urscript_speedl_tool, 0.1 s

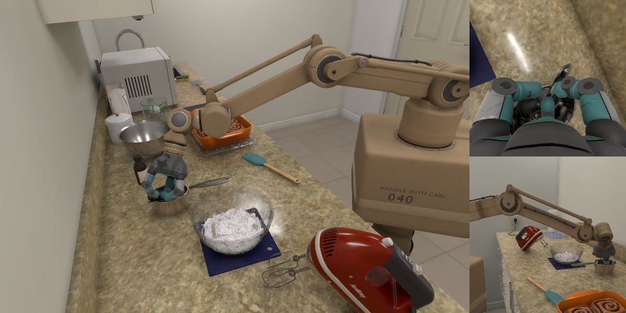R -235 486 623, -27 77 -58, -86 9 51, 21, tips 0 -21 110, 19 11 109, -18 10 109. Camera 559, -3 51 86, 100 6 0

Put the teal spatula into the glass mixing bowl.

speedl(in_tool([0.000, 0.000, 0.000, 0.00, 0.00, 0.00]), a=5)
rq_move(213)
set_thumb([0.000, 0.000, 0.000])
set_index([0.000, 0.000, 0.000])
set_middle([0.000, 0.000, 0.000])
